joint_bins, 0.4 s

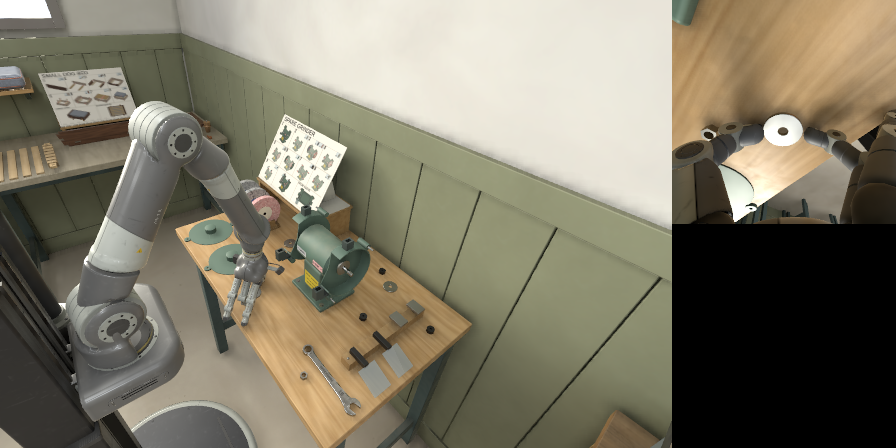R joints -8 26 8 131 -6 29 150, 429 127 5, -5 6 -100, -79 -61 0, 49, tips 0 -37 158, 30 125 157, 0 35 160, -30 125 157. Torso joints 760. Base. Camera 125 -645 882, 52 62 -58, 79 -61 5

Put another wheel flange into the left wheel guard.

128 127 128 128 128 128 128 48 128 130 127 128 122 133 128 123 126 128 123 132 128 128 128 128
